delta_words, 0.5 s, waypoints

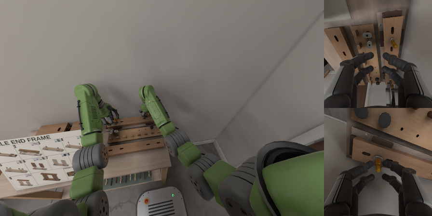R -108 646 510, -10 98 19, -87 0 -49, 19, tips 18 -18 146, 18 18 147, -18 17 146, -18 -16 146. L -314 591 406, 21 98 1, -4 0 100, 19, tips 19 18 146, 18 -18 146, -18 -18 146, -18 18 146. Base. Camera 1588, 0 75 66, 100 0 0

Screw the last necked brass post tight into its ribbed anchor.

R left 9 near 14 ccw 63 open 1t500500500i500500500m500501501r500498500 L right 0i500500500m500500500r500500500 B500500500
